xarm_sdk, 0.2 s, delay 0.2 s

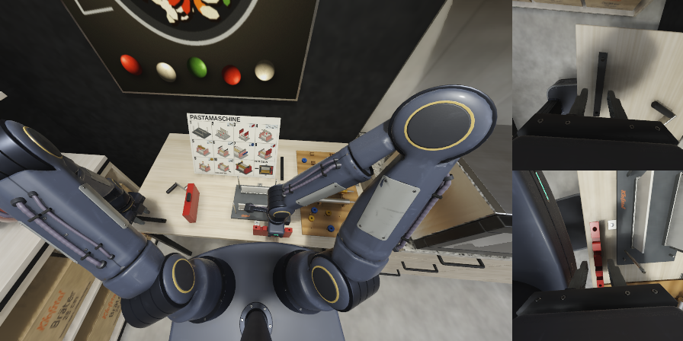R 230 -79 959, 0 0 -100, 99 -14 0, 36. L 322 452 896, 0 0 -100, 99 -16 0, 36. Base. Head -3 55. Camera 44 -3 1595, 57 -3 -82, -6 -100 0
right.set_servo_cartesian([230.4, -78.9, 959.1, -179.8, -0.1, 82.1])
right.set_gripper_position(279)
left.set_servo_cartesian([322.3, 451.5, 896.0, -179.8, 0.1, 80.9])
left.set_gripper_position(281)
base.move(0.0, 0.0, 0.0)
head.move(-3.4, 54.9)

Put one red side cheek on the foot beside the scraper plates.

right.set_servo_cartesian([230.5, -77.9, 929.7, -179.8, 0.0, 82.6])
left.set_servo_cartesian([322.6, 451.9, 895.7, -179.8, 0.1, 80.9])
head.move(-3.3, 54.9)
